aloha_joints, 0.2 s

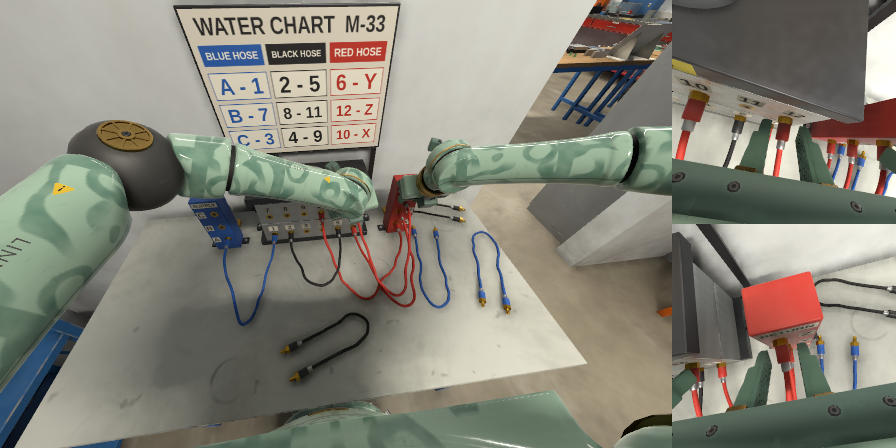R joints 106 50 -117 109 74 -66 91, 561 -257 177, 54 -1 -84, -1 -100 1, 30. L joints 101 -6 -119 78 75 -60 126, 562 -110 151, 59 -20 -79, 1 -97 25, 29. Torso joints 365. Base. Camera 136 -10 579, 66 -8 -75, -12 -99 0
[1.770, -0.111, -2.074, 1.356, 1.310, -1.040, 2.197, 0.26, 1.845, 0.880, -2.035, 1.897, 1.296, -1.147, 1.586, 0.28, 0.365, 0.000, 0.000, 0.000]

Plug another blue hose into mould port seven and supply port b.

[1.867, -0.025, -2.045, 1.501, 1.460, -1.124, 2.225, 0.26, 1.915, 0.936, -2.068, 1.920, 1.349, -1.218, 1.672, 0.28, 0.365, 0.000, 0.000, 0.000]
